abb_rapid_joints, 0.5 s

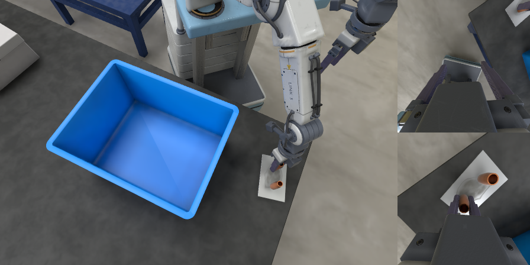R joints -8 61 77 0 32 0, 842 -104 30, 17 3 -99, 14 -99 0, 20. L joints -17 17 116 0 47 37, 632 78 226, 0 0 -100, 34 -94 0, 80. Torso joints 648. Camera 907 -406 714, -36 12 -93, 30 95 0
T_ROB_R: MoveAbsJ [-8.1,61.1,77.0,0.4,32.0,-0.2], vmax, fine, tool0;
T_ROB_R: g_MoveTo 20.0;
T_ROB_L: MoveAbsJ [-16.9,16.7,115.8,0.1,47.4,37.0], vmax, fine, tool0;
T_ROB_L: g_MoveTo 80.0;
Set_torso [648.5];

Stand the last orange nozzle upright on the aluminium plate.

T_ROB_R: MoveAbsJ [-8.1,59.5,77.5,0.4,33.2,-0.2], vmax, fine, tool0;
T_ROB_R: g_MoveTo 50.0;
